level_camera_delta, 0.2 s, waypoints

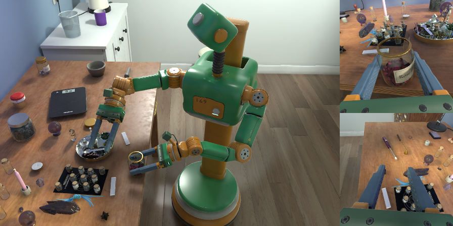R -225 630 614, -23 45 -86, -96 1 26, 45. L -136 776 668, -95 28 -12, -12 1 99, 60. Camera 812, 0 63 78, 100 1 0

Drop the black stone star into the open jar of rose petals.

R505510481500500500500 L512486499500499500490
